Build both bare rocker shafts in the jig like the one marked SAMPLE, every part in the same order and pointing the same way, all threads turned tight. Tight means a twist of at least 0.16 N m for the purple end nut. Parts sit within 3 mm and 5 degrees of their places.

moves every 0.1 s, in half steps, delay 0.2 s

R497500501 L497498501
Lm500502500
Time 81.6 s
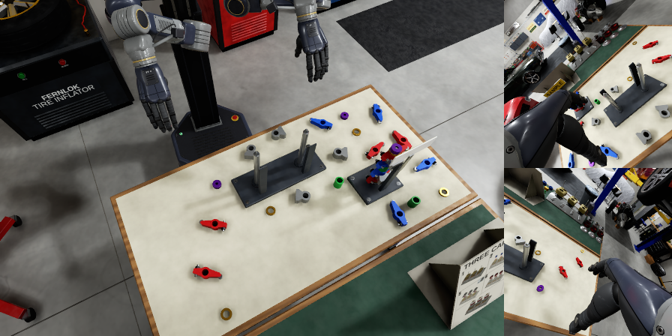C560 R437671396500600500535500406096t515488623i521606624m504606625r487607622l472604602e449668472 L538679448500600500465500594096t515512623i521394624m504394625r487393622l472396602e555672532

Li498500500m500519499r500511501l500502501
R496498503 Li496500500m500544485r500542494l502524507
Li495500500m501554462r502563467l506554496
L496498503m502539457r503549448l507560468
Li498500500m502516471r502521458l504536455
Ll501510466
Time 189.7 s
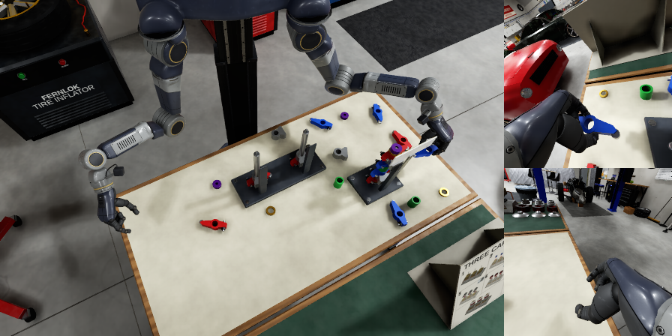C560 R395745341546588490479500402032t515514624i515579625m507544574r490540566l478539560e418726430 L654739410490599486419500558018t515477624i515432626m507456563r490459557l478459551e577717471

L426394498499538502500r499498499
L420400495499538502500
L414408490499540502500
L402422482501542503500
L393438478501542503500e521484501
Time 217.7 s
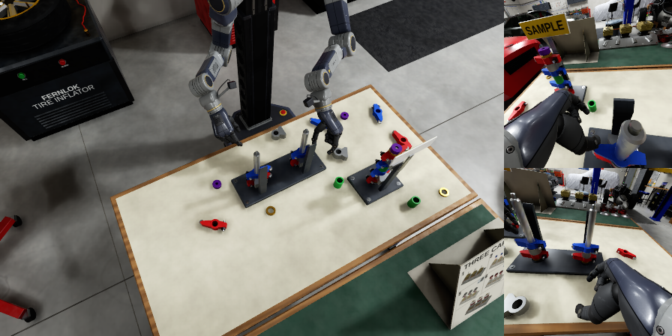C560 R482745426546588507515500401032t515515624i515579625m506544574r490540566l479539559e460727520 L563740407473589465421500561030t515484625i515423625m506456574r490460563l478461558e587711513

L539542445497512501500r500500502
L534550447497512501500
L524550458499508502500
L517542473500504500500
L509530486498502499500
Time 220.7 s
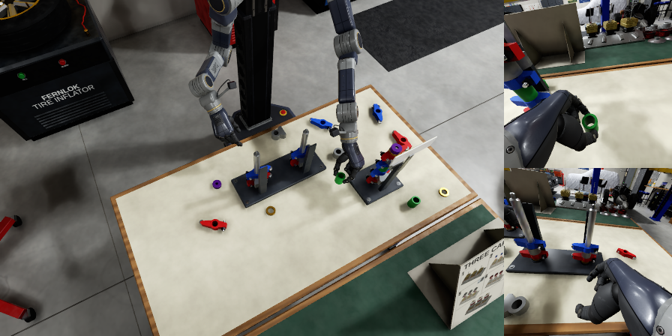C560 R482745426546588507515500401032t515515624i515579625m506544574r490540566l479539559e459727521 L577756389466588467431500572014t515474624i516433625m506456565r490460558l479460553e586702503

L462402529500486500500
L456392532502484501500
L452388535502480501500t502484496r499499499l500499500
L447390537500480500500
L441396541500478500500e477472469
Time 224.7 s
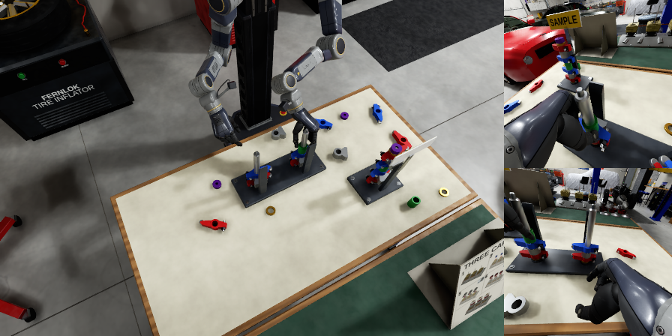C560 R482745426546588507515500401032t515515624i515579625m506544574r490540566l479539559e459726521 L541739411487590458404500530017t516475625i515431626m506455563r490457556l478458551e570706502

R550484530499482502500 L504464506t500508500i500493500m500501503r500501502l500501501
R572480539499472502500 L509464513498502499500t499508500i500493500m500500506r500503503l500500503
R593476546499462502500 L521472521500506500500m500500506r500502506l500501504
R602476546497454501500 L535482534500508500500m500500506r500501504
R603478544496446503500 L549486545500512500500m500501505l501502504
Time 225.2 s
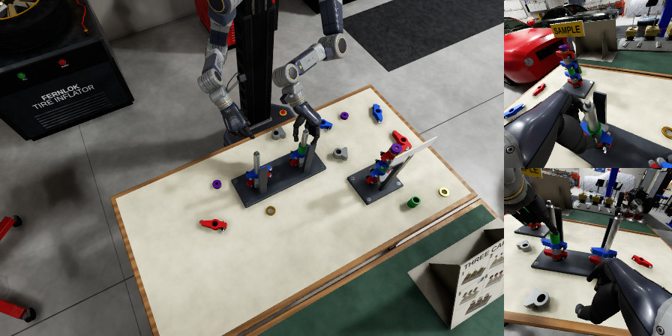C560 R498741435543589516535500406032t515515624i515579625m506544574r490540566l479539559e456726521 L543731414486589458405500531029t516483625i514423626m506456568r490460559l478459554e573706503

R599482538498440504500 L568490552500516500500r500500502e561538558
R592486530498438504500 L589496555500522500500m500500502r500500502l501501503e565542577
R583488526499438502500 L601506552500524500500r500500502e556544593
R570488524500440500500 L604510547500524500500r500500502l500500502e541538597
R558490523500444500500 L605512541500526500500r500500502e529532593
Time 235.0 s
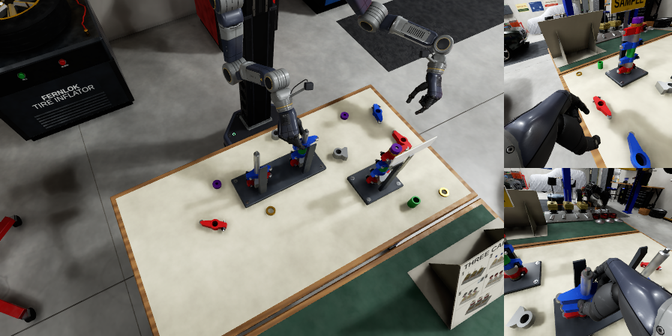C560 R540732411551586491483500401018t515524624i515568625m506545563r490543556l478542551e477728496 L657746464455588485468500595030t515484625i515422626m506456574r490460566l478461560e618707551

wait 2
R497498501
hold
Rt501509498i501491498 L499498502
Rt501500500i500499500 L502500501499500502500
R497494501t500499500i500502500 L506504501498502504500
R497484501t500498500i500503500 L511508501497504505500
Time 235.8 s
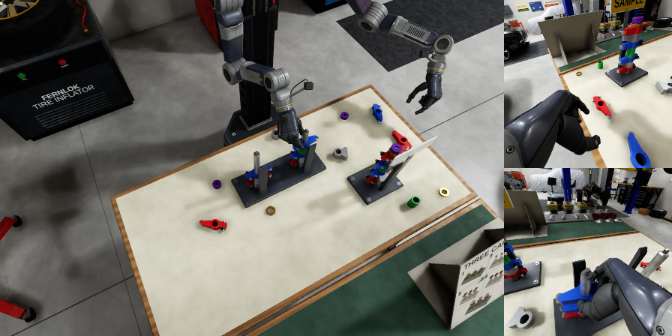C560 R540732411551586491483500401018t515523624i515568625m506545563r490543556l478542551e477728496 L657746464455588485468500595030t515484625i515422626m506456574r490460566l478461560e618707551

R496468503t500497500i500503500 L509506500497504507500
R492456503500498500500t500492500i500508500m500499503r500499502l500499501 L506504501
R477450511501494503500t500493500i500508500m500500506r500497503l501497503 L504502502499502502500
R456450523502488505500m500500506r500498506l500499504
R441458532501484507500m500500506r500499504l500499503 L496496503500500500500
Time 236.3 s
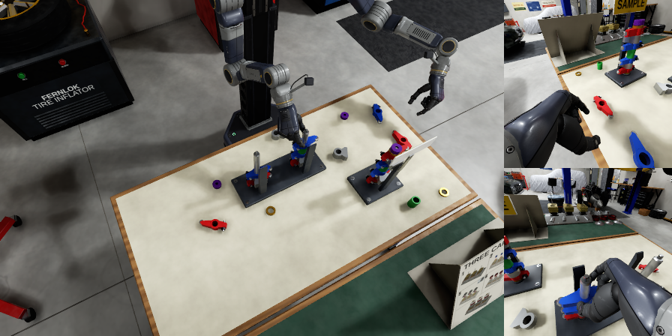C560 R539725411550586492484500401029t515516624i515576626m506544565r490542557l478541551e479728493 L660748464451586485471500596030t515484625i515422626m506456574r490460566l478461560e621704547

R434472537501482507500m500499505l501499505
R435488540502482505500m500499504r500500502
R437500539501482503500l501500504
R432510545499484502500r500500502l500500502
R424518557500484500500r500500502 L498498499
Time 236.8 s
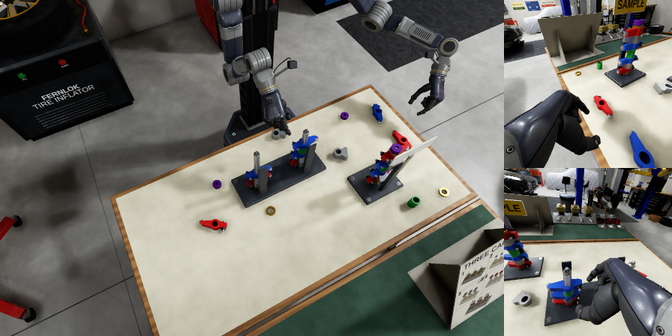C560 R523717421546589500499500400033t515514624i515580626m506543574r490540563l479539558e475729498 L660748464450585485471500596030t515484625i515422626m506456574r490460566l478461560e621704547

R425522560501486498500r500500502
R434520551501488498500r500500502
R452514535501490498500
R470510521501494498500
R484506510
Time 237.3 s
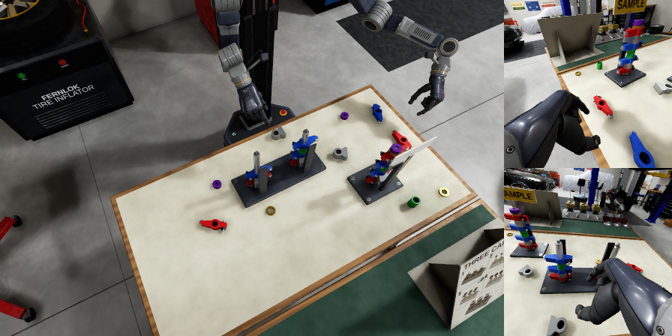C560 R505722434547588505512499401033t515514624i515580626m506543574r490540566l479539560e472729516 L660748464450585485471500596030t515484625i515422626m506456574r490460566l478461560e621703547

R493502506
hold
hold
hold
hold
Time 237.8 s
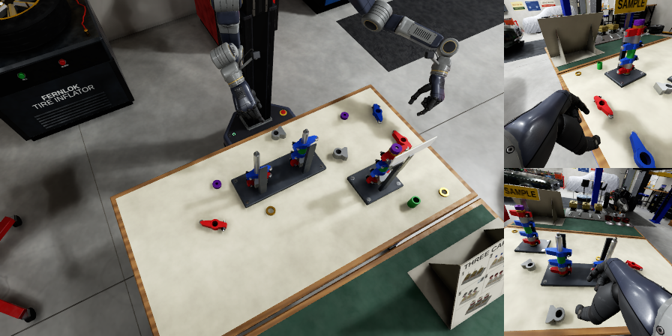C560 R502723437547588506514500401033t515514624i515580626m506543574r490540566l479539560e473728518 L660748464450585485471500596030t515484625i515422626m506456574r490460566l478461560e621703547

R498500499
R498502499
hold
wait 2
B503500498
B510501491
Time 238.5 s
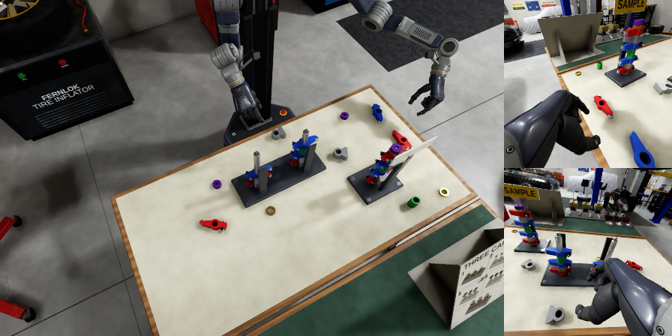C560 R502723436547588506514500401033t515514624i515580626m506543574r490540566l479539560e473728518 L660748464450585485471500596030t515484625i515422626m506456574r490460566l478461560e621703547

B521503481
B532505471
B541505463
B547505457
B552506453
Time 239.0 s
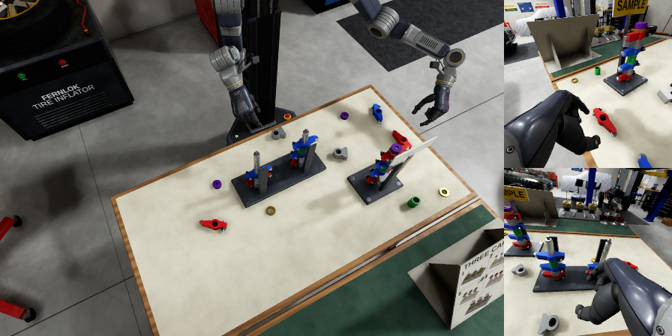C560 R501723427547588502506499400033t515514624i515580626m506543574r490540566l479539560e478728510 L660748441449585488479501598030t515484625i515422626m506456574r490460566l478461560e628703527

B554506451
B554506451
B551505454
B546505458
B539504464
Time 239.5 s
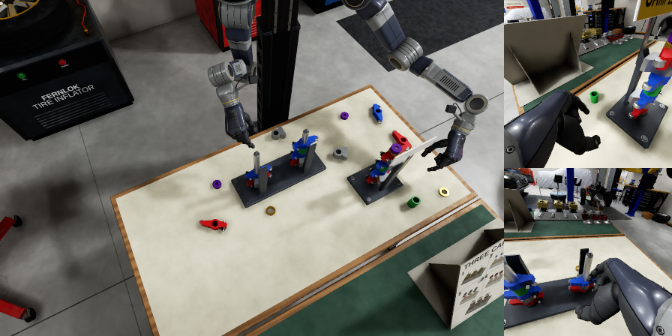C560 R494723405547588494488500401033t515514624i515580626m506543574r490540566l479539560e487728492 L653748390448585498497500600030t515484625i515422626m506456574r490460566l478461560e637703481

B530504472
B520503482
B509501492
hold
hold
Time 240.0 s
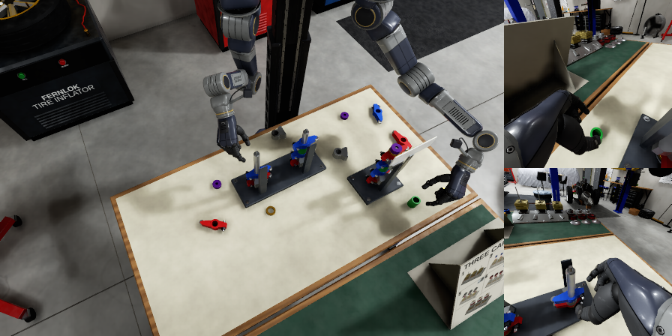C560 R489723395546588490478500402033t515514624i515580626m506543574r490540566l479539560e490728483 L646749366448585503506500600030t515484625i515422626m506456574r490460566l478461560e639704458

hold
hold
hold
hold
hold
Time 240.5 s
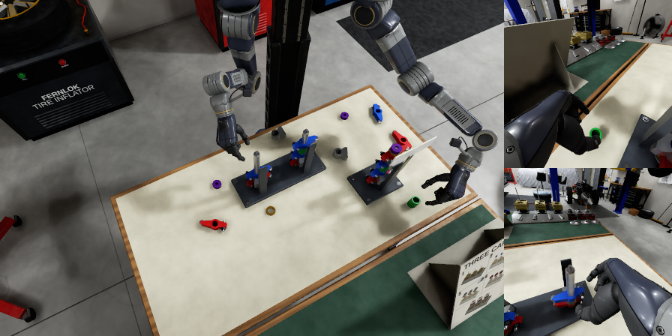C560 R489723396546588490479500402033t515514624i515580626m506543574r490540566l479539560e489728483 L646748367448585503506500600030t515484625i515422626m506456574r490460566l478461560e639703458

hold
hold
L495506502499500497500
L488516503500498496500
L481530507501498494500
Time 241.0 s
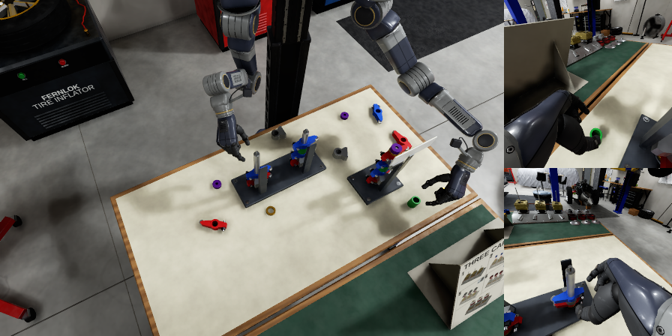C560 R489723396546588490479500402033t515514624i515580626m506543574r490540566l479539560e489728483 L646749367449586503506501600030t515484625i515422626m506456574r490460566l478461560e638704458

L479538508500498491500
L481534507499498493500
L488524506
L496510503
L499502502
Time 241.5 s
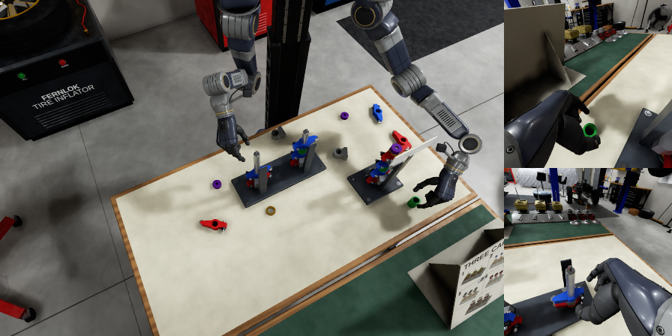C560 R489723396546588490479500402033t515514624i515580626m506543574r490540566l479539560e489728483 L642758368453588502504500600030t515484625i515422626m506456574r490460566l478461560e635709461

hold
hold
L505506503
L512516503
L508526502
L504530502
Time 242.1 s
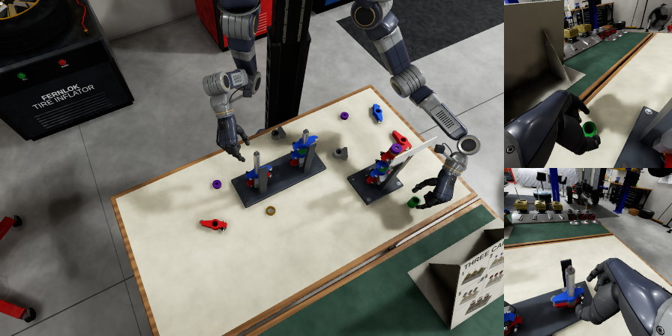C560 R489723396546588490479500402033t515514624i515580626m506543574r490540566l479539560e489728483 L643759368453588502505500600030t515484625i515422626m506456574r490460566l478461560e635708460

L499524502
L497514501
L498506504
L499500502
hold
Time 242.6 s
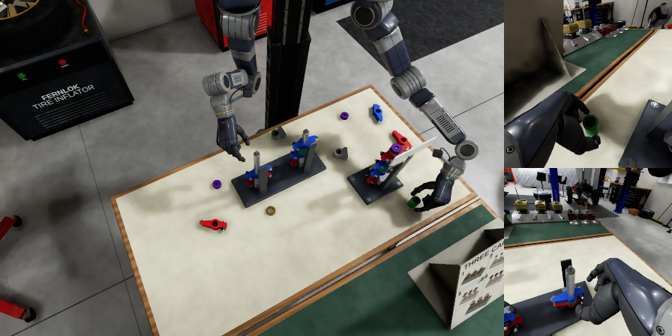C560 R489723396546588490479500402033t515514624i515580626m506543574r490540566l479539560e489728483 L644766368453588502505500600030t515484625i515422626m506456574r490460566l478461560e634708459

hold
Lt500495500i501505500
Li501506500
Lt500495500i500507500
Lt500495500i500506500
Lt500495500i500507500
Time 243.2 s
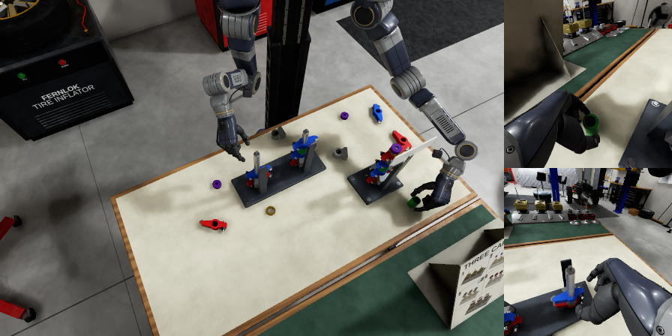C560 R489723396546588490479500402033t515514624i515580626m506543574r490540566l479539560e489728483 L644766368453588502505500600023t515480625i515427626m506456574r490460566l478461560e634708458

Lt500495500i500507500
Lt500499499i500503499
Lt500493498i501507498r500500499l501500499
Lt501487497i502512496m500500497r500500497l501500497
Lt501483496i502516495
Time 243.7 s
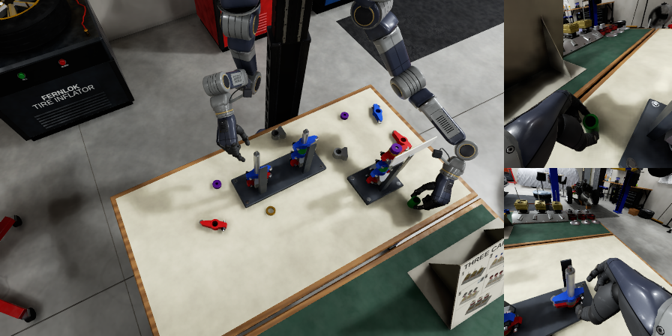C560 R489723396546588490479500402033t515514624i515580626m506543574r490540566l479539560e489728483 L644766368453588502505500600017t515477625i515433626m506456574r490460566l478461560e634708458

Lm500500497r500500497l501500497
Lm500500497r500500497
Lt502484496m500500497r500500497l501500498
Lm500500497r500500497l500500498
hold
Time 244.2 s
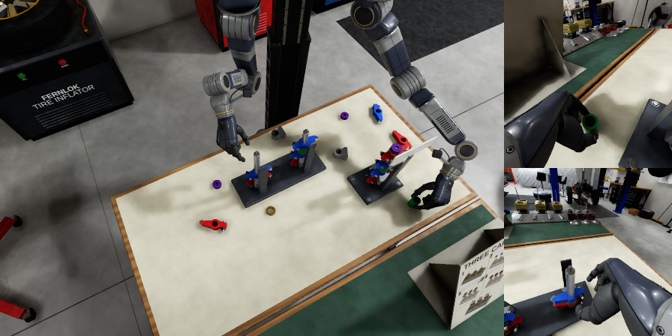C560 R489723396546588490479500402033t515514624i515580626m506543574r490540566l479539560e489728483 L644766368453588502505500600015t515475624i515434625m507456569r490460561l479461556e634708458

Lm500500497r500499497l500500498
hold
Lm500500497l500499498
hold
Lm500499498r500499499l500499499
hold
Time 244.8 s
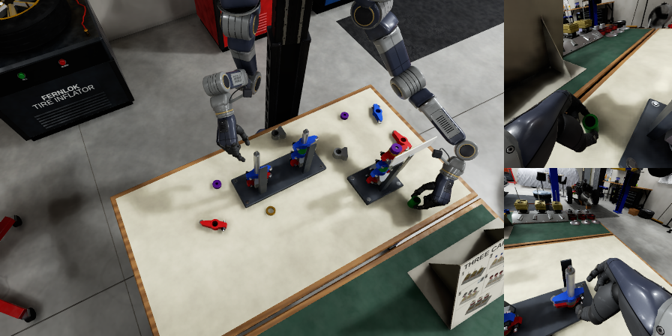C560 R489723396546588490479500402033t515514624i515580626m506543574r490540566l479539560e489728483 L644766368453588502505500600015t515475624i515434625m507456564r490459557l479460552e634708458

L498488504
L499476502r499499499l500499499
L498466499
L495456496
L490446480501500503500
L485438462501500507500
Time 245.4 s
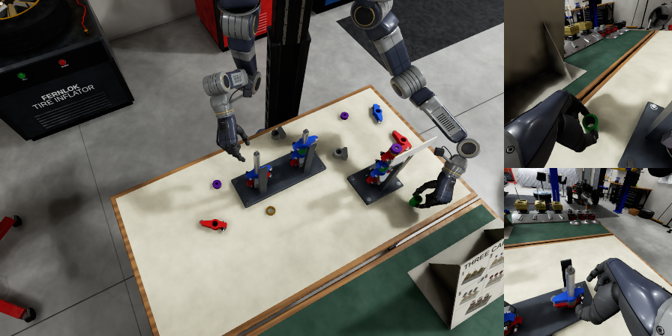C560 R489723396546588490479500402033t515514624i515580626m506543574r490540566l479539560e489728483 L644760368453588502504500600016t515475624i515434625m507455563r490458556l478458551e635708460

L478426443500502509500e514456451
L473414430500500509500e513444440
L467406425499498511500
L461406424499496511500
L451408430500492509500
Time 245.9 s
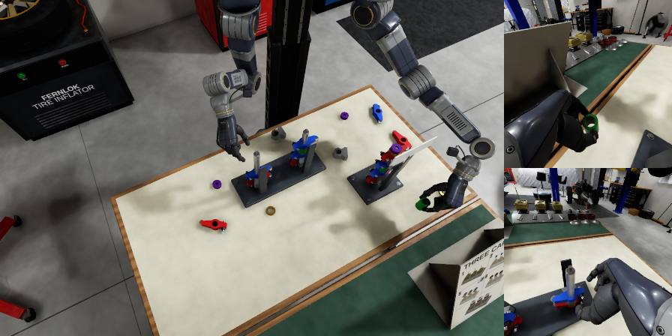C560 R489723396546588490479500402033t515514624i515580626m506543574r490540566l479539560e489728483 L640744355448585503505500600016t515475624i515434625m507455563r490458556l478458551e637699450

L441412439499488506500
L434424453500484504500
L433434464499482502500
L424438473500480500500e495502497
L416440476500476500500
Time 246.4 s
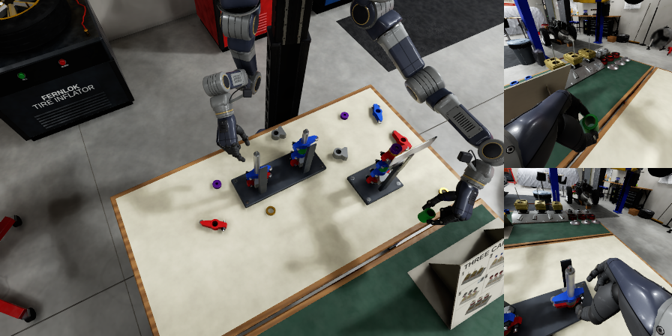C560 R489723396546588490479500402033t515514624i515580626m506543574r490540566l479539560e490728483 L624718336442581497494500600016t515475624i515434625m507455563r490458556l478458551e634690438

L412444480499472497500
L410448484499472497500
L408452485501472498500
L406456484501472498500
L407462487501472498500
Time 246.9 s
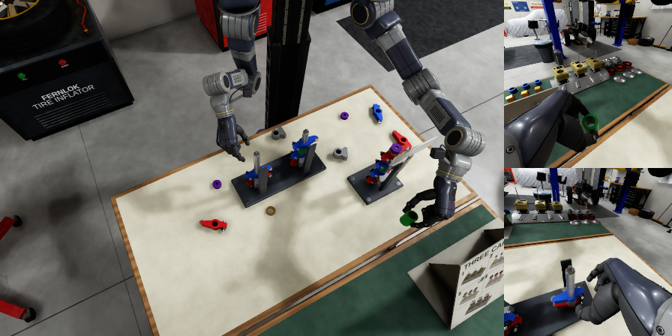C560 R489723396546588490479500402033t515514624i515580626m506543574r490540566l479539560e490728483 L604705329445582485474501596016t515475624i515434625m507455563r490458556l478458551e632691436

L406468489501472498500e460474459
L401474489501470498500e451470455
L396478491503468499500e435470451
L388488498504468497500e420472453
L383494509502468496500e411472458
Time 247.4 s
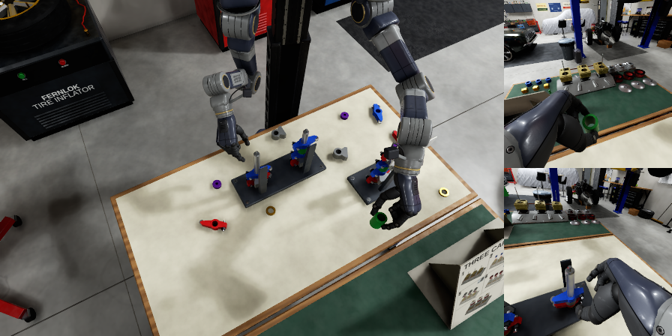C560 R489723396546588490479500402033t515514624i515580626m506543574r490540566l479539560e489728483 L575695324454584470447501584016t515475624i515434625m507455563r490458556l478458551e618684423

L381500528502468496500e407476467
L385506543504470495500e403482476
L390514554506474496500e406486484
L400518561505476498500e412490494
L418518556504480497500
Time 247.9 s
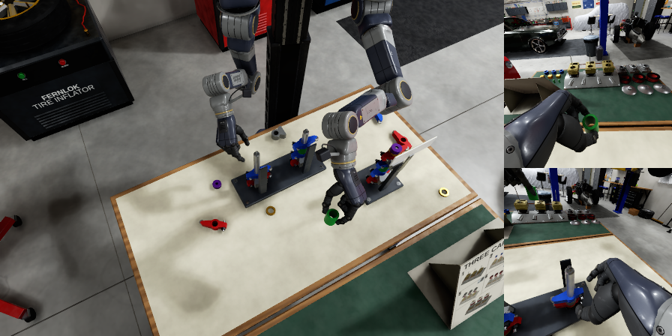C560 R489723396546588490479500402033t515514624i515580626m506543574r490540566l479539560e489728483 L544695329467586462425501566016t515475624i515434625m507455563r490458556l478458551e593678415

L436516547504486497500
L458514533504490497500
L477508520
L491504509502498501500
hold
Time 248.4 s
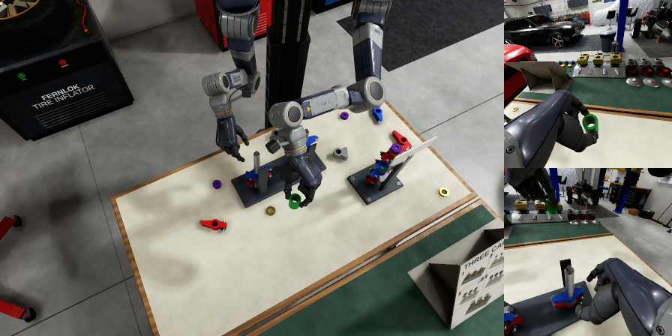C560 R488723396546588490479500402033t515514624i515580626m506543574r490540566l479539560e490728483 L525700341475588460416501554016t515475624i515434625m507455563r490458556l478458551e578677416

hold
hold
hold
L503498504
L505498504
Lt503484496r500499500
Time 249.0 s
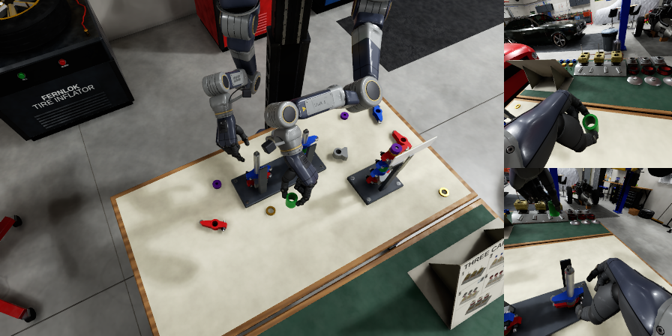C560 R489723396546588490479500402033t515514624i515580626m506543574r490540566l479539560e490728483 L525700341475588460415500553016t515475624i515434625m507455563r490458556l478458551e578677416

L504498502
hold
hold
B499500500
B493498500
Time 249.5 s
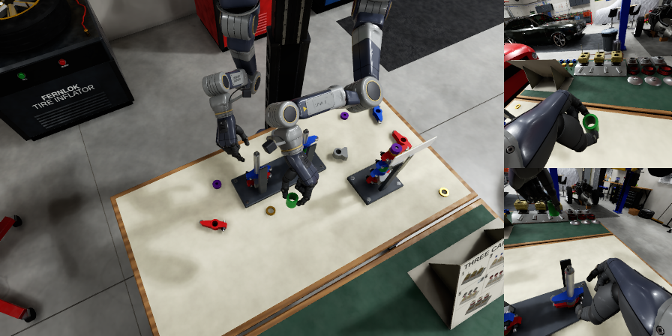C560 R489723396546588490479500402033t515514624i515580626m506543574r490540566l479539560e490728483 L525700341475588461416500553016t516475624i515434625m507455563r490457556l478458551e578678416

B482494500
B468489500
B457486499
B448483499
B443481499
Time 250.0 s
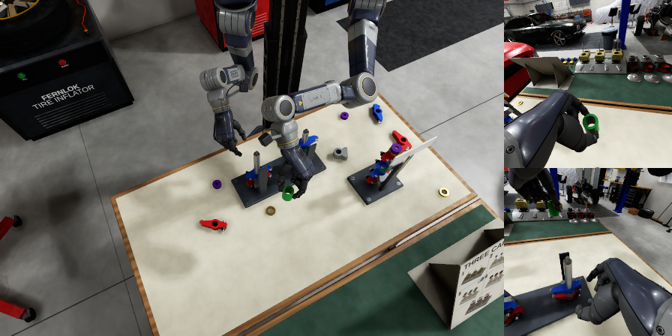C560 R485723404546588490479500402033t515514624i515580626m506543574r490540566l479539560e486728490 L521701349475589461415500553016t516475624i515434625m507455563r490457556l478458551e575678423

B442481500
B444482500
B449483500
B457485499
B467489499
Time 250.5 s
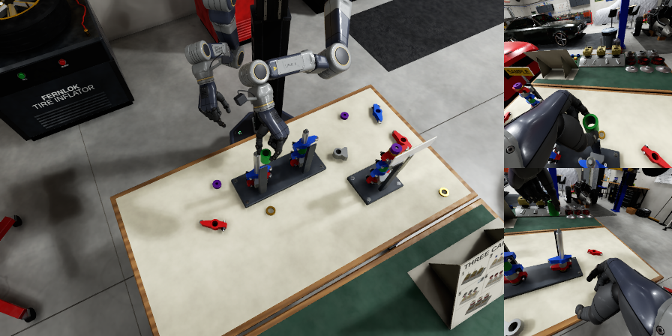C560 R468723437546588489478500402033t515514624i515580626m506543574r490540566l479539560e469728524 L504700382475588460416500554016t516475624i515434625m507455563r490457556l478458551e558678457

B479493500
B491497500
Lt500484496
hold
hold
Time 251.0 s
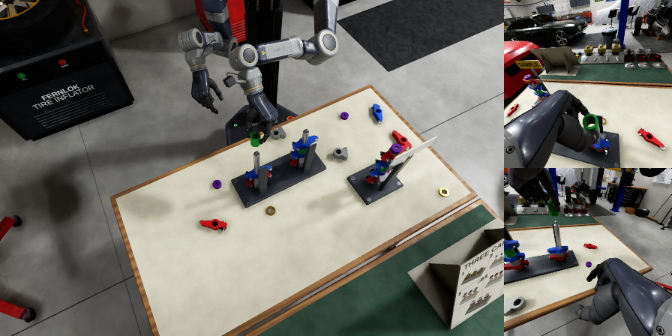C560 R463723446546588489478500402033t515514624i515580626m506543574r490540566l479539560e465728533 L500700392475588460416500554016t516475624i515434625m507455563r490457556l478458551e553678466

hold
hold
hold
hold
hold
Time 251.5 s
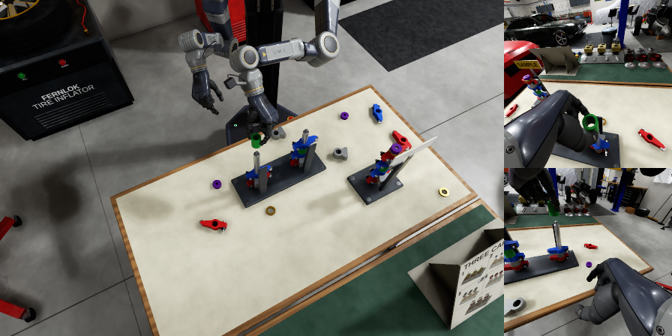C560 R463723446546588489478500402033t515514624i515580626m506543574r490540566l479539560e465728533 L499700392475588461416500554016t514475624i515434625m507455563r490457556l478458551e553678466

hold
L502510496
L502522490501500498500
L502534492
L500540496t503484496
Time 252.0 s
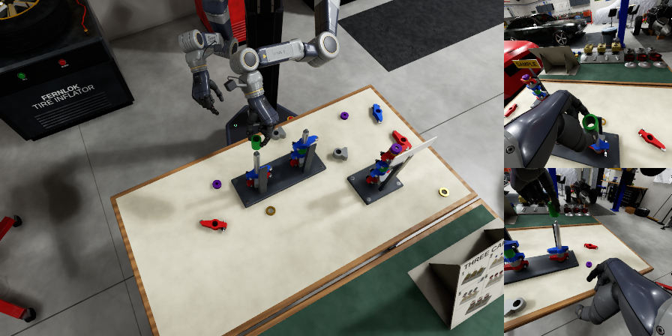C560 R463723446546588489478500402033t515514624i515580626m506543574r490540566l479539560e465728533 L500703390476589461416500554016t514475624i515434625m507455563r490457556l478458551e552678467

L503540499
L504536502
L504540502
L504550502
L504568502
